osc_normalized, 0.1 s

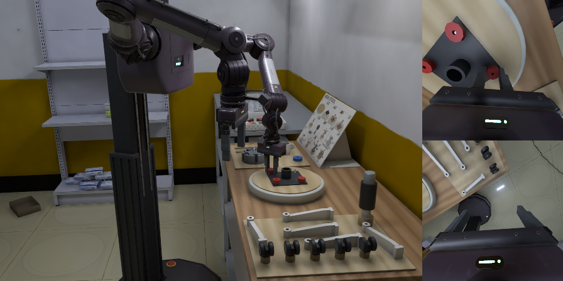R 442 -321 337, 0 0 -100, 0 -100 0, 110. L 408 223 65, 0 1 -100, -95 30 0, 27. Base. Camera 797 -1302 693, -38 88 -30, 92 39 -3

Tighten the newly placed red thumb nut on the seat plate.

[0.000, 0.000, 0.000, 0.000, 0.000, 0.000, -1.00, -0.003, 0.003, -0.001, 0.000, 0.001, -0.035, 0.27, 0.000, 0.000, 0.000]
